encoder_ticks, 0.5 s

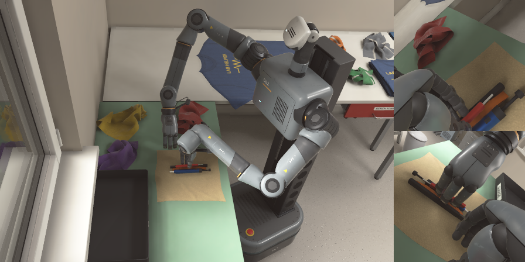R joints 100 79 -139 111 -10 18 85, 485 -192 834, -1 1 -100, 41 91 1, 30, tips 16 24 124, 26 70 125, 6 70 125, -15 70 121. L joints 46 21 -50 98 72 -88 -49, 468 -60 820, 9 15 -98, 46 87 18, 6, tips 17 -34 124, 24 -57 125, 6 -55 124, -13 -51 121. Torso joints 608. Base. Camera 1052 847 2133, -39 -58 -72, -87 48 8
3190,2949,468,3309,1929,2248,3020,30,16,24,124,26,70,125,6,70,125,-15,70,121,2575,2290,1475,3162,2862,1050,1494,6,17,-34,124,24,-57,125,6,-55,124,-13,-51,121,608,0,0,2048

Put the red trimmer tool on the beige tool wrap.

3190,2950,468,3309,1929,2248,3021,30,16,24,124,25,70,125,6,71,124,-14,70,121,2581,2288,1472,3152,2873,1045,1464,0,19,-45,120,23,-51,123,6,-51,123,-13,-50,121,608,0,0,2048
